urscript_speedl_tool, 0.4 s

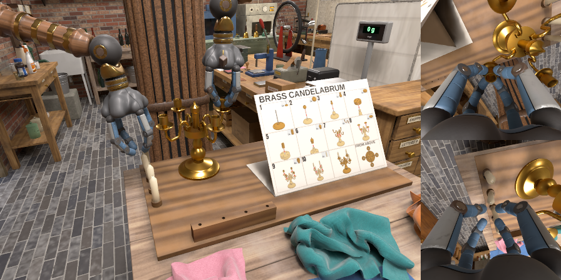R -233 368 725, 17 98 -7, 80 -18 -58, 33, tips 0 -27 179, 27 0 179, 0 26 179, -26 0 179. L 28 276 857, -3 100 -3, -73 -4 -68, 22, tips 0 21 179, 22 -1 179, -1 -21 178, -20 -1 179. Base. Camera 515, -2 44 90, 100 4 0

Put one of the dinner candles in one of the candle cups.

speedl(in_tool([0.000, 0.000, 0.000, 0.00, 0.00, 0.00]), a=5) # right
rq_move(211) # right
set_thumb([0.000, 0.000, 0.000]) # right
set_index([0.000, 0.000, 0.000]) # right
set_middle([0.000, 0.000, 0.000]) # right
set_ring([0.000, 0.000, 0.000]) # right
speedl(in_tool([-0.001, -0.002, -0.001, 0.00, -0.01, -0.20]), a=5) # left
rq_move(219) # left
set_thumb([0.001, 0.015, 0.004]) # left
set_index([0.021, -0.001, 0.004]) # left
set_middle([-0.002, -0.018, 0.003]) # left
set_ring([-0.020, 0.003, 0.003]) # left
set_base([0.000, 0.000, 0.000])
